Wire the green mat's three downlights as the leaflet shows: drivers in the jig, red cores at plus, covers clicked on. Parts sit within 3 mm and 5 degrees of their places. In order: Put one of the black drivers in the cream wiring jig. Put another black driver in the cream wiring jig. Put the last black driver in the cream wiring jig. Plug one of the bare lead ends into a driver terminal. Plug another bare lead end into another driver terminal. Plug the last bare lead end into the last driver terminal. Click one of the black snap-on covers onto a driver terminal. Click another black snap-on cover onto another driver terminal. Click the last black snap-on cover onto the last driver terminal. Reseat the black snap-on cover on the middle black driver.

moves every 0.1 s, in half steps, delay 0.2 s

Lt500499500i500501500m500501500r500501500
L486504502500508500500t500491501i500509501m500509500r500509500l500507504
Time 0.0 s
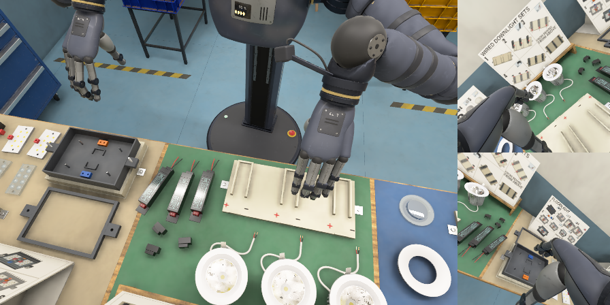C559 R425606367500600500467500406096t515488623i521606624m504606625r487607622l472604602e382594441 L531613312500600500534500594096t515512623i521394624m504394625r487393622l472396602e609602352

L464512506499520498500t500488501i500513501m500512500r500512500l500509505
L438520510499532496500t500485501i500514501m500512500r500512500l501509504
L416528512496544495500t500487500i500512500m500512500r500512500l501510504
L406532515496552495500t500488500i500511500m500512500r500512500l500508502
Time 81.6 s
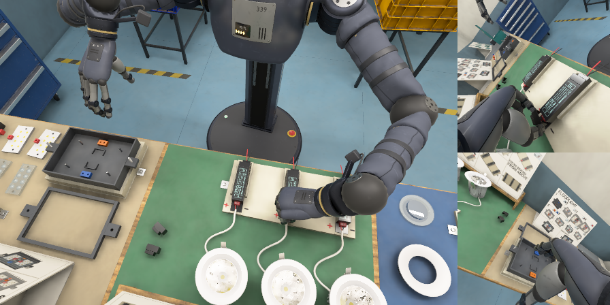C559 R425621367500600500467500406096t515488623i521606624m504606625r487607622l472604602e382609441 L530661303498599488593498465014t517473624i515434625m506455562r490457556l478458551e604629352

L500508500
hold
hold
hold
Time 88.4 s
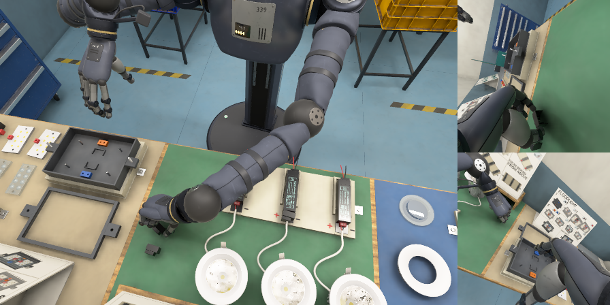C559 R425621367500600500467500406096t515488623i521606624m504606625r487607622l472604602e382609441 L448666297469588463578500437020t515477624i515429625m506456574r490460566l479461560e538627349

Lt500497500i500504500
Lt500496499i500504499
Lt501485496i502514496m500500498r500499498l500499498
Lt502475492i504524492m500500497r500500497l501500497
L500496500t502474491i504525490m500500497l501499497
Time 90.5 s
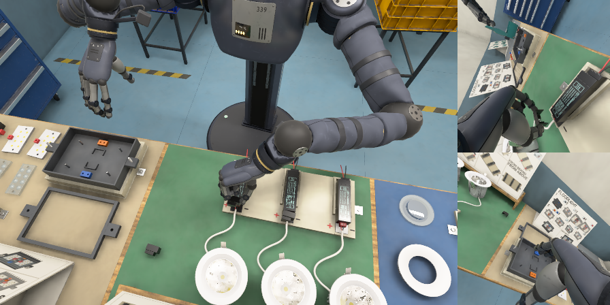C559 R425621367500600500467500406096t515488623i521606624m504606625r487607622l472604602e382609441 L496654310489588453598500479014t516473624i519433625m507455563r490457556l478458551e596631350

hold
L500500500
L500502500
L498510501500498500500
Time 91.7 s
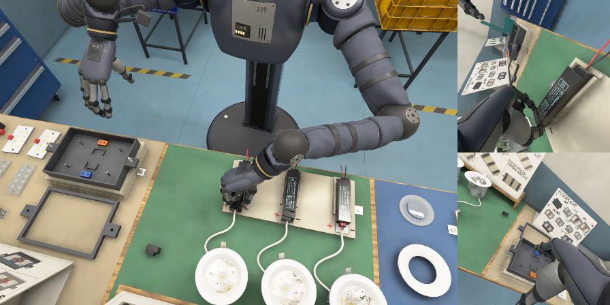C559 R425621367500600500467500406096t515488623i521606624m504606625r487607622l472604602e382609441 L497663311491588453598499480014t518473624i518433625m507455563r490457556l478458551e597635352

hold
L500506500
L500512500
L500518500
L500524500
L500530500
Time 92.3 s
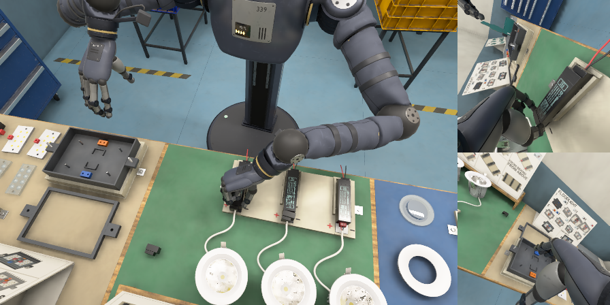C559 R425621367500600500467500406096t515488623i521606624m504606625r487607622l472604602e382609441 L497663311491588453598500480014t518473624i518434625m507455563r490457556l478458551e597635352

hold
Lt501473491
L501520498
L501510498
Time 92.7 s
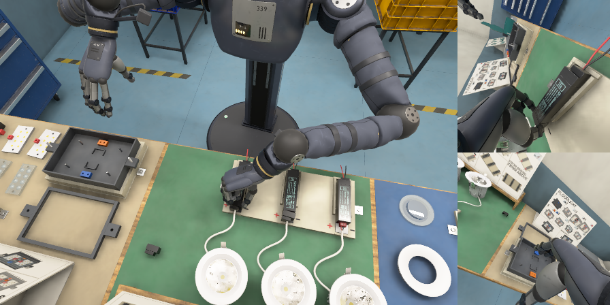C559 R425621367500600500467500406096t515488623i521606624m504606625r487607622l472604602e382609441 L497664311490587452598500480014t517474624i518434625m507455563r490457556l478458551e597636352

L501506498
L499502498
hold
hold
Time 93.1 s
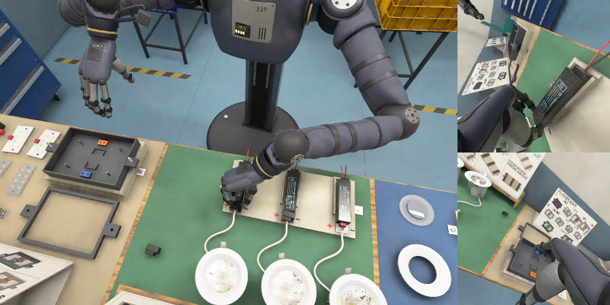C559 R425621367500600500467500406096t515488623i521606624m504606625r487607622l472604602e382609441 L497663311491588453598500480014t516474624i518434625m507455563r490457556l478458551e597636352

Lt501478493i501521493
Lt500491498i500508498
Lt500501500i500499500
Lt500502500i501498500
Lt500503500i501497500
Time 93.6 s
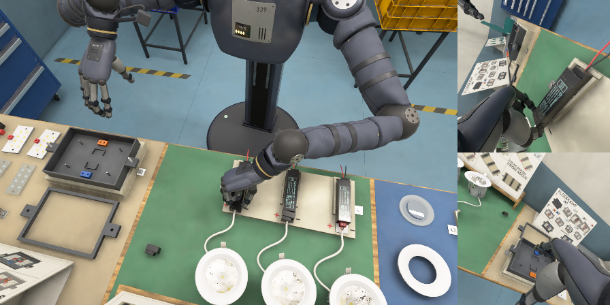C559 R425621367500600500467500406096t515488623i521606624m504606625r487607622l472604602e382609441 L496663311491588453598500480015t516474624i517433625m507455563r490457556l478458551e597635352

Lt500504500i501497500
hold
L500498500t500503500i500499500m500500501
L500496500i498499500m500501505r500501502l500500503
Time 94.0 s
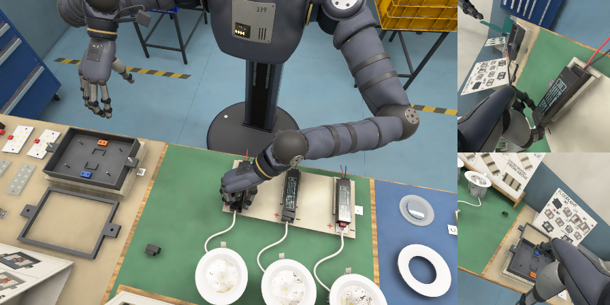C559 R425621367500600500467500406096t515488623i521606624m504606625r487607622l472604602e382609441 L497664311491588453598499480021t516478624i518429625m507455563r490457556l478458551e597635352

L500480500t499501500i497498500m500500506r500502506l501502505
L498460499t499501500m500500506r500502504l501503504
L475452486500502500500i498498500m500500506r500501506l500502504
L448456473r500501505l500501504
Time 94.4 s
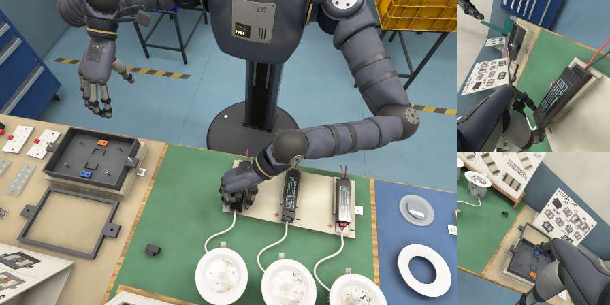C559 R425621367500600500467500406096t515488623i521606624m504606625r487607622l472604602e382609441 L497662311491588453598499480023t516480624i517428625m507456567r490458558l478459554e597635352

L429472463500502500500m500501503l500500502
L419490457500504500500l501500502
L414500456r500500501
L414502456499504502500
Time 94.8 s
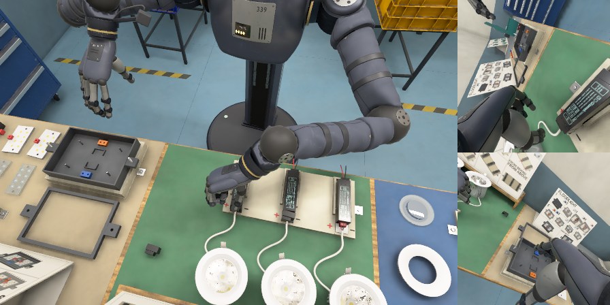C559 R425621367500600500467500406096t515488623i521606624m504606625r487607622l472604602e382609441 L487653306490588453598499479025t515481624i515426625m507456573r490460565l478461559e585631347

L414500456499506502500
L414500454498504501500
L412502455498504501500
L414502454498504501500
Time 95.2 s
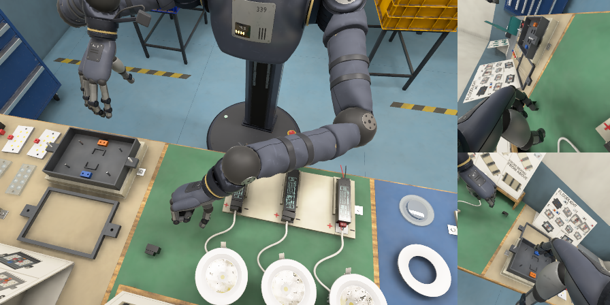C559 R425621367500600500467500406096t515488623i521606624m504606625r487607622l472604602e382609441 L467653296488588454597500475024t515481624i515426625m507457574r490460566l479461560e564628344

L426512461
L444528473498502501500
L468532482e444480523
L490528493e479492508
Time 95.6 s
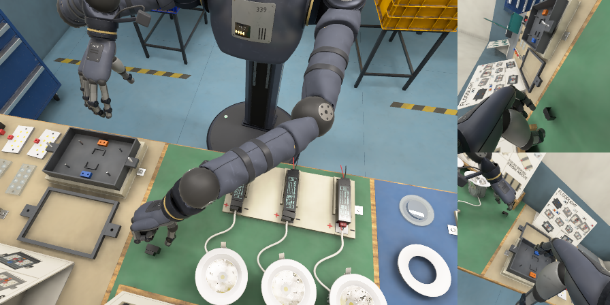C559 R425621367500600500467500406096t515488623i521606624m504606625r487607622l472604602e382609441 L449654286487588455596500473024t515481624i515426625m507457574r490460566l479461560e539620347

L501516496e498502501
hold
hold
hold
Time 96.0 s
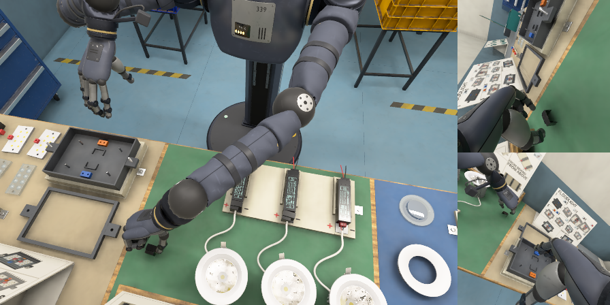C559 R425621367500600500467500406096t515488623i521606624m504606625r487607622l472604602e382609441 L445660284487588454596500472024t515481624i515426625m507457574r490460566l479461560e531618350

L500514500
L500528500499502502500e502506499
L498530501
L502522499500500500500
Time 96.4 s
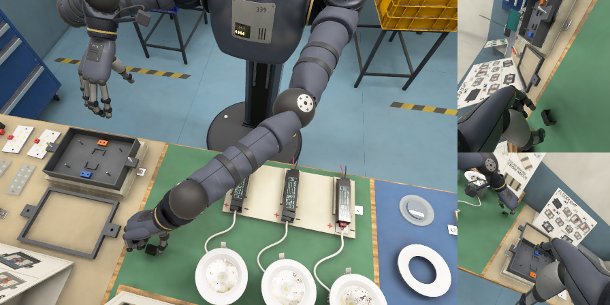C559 R425621367500600500467500406096t515488623i521606624m504606625r487607622l472604602e382609441 L445661284487588454596500472024t515481624i515426625m507457574r490460566l479461560e531618350

L501514502
L500504500
hold
hold
